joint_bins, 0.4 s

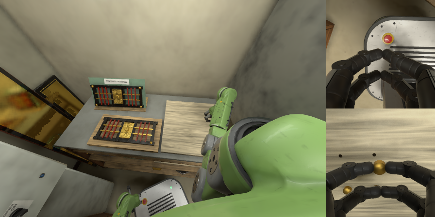R joints 48 -10 72 45 129 136 20, 375 -522 831, 0 0 -100, 49 87 0, 13, tips 19 -15 130, 18 13 130, -18 7 127, -18 -7 128. L joints -27 -29 -7 94 19 -68 136, 158 157 492, 0 0 -100, 0 -100 0, 0, tips 18 9 146, 18 -4 146, -18 -6 146, -18 7 146. Torso joints 656. Base. Head -22 50. Camera 102 -31 1498, 59 -24 -77, -38 -92 0

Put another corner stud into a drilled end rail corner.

91 104 140 150 116 144 153 0 128 128 128 128 128 128 128 128 128 128 128 128 128 128 128 128 128 128 128 0 128 128 128 128 128 128 128 128 128 128 128 128 128 128 128 128 128 128
